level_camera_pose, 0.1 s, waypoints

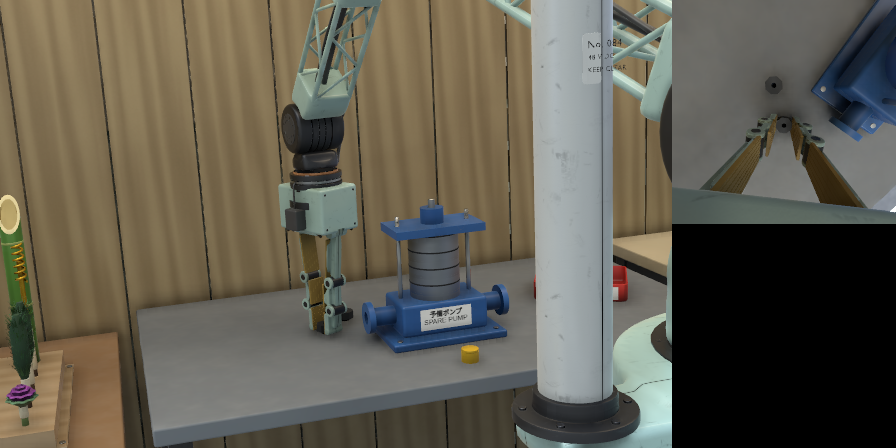R -51 507 1557, 0 100 0, 65 0 -76, 28. Camera 536, -1 21 98, 100 6 0
R487627639500600500565500424028

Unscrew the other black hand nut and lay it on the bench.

R487627639500600500565500424046
